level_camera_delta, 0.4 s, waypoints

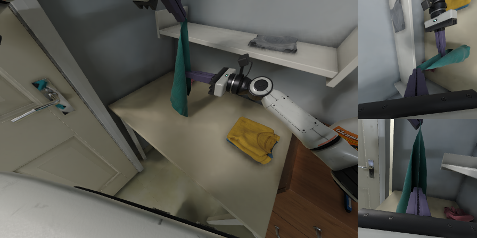R 40 246 463, -82 10 56, 57 0 82, 2. L 4 61 453, 42 63 66, -33 78 -53, 1. Base. Head 14 49. Camera 1287, 0 75 66, 100 0 0

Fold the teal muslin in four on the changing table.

R501503500499500499503 L500499500500500500499 B500500500 E500499
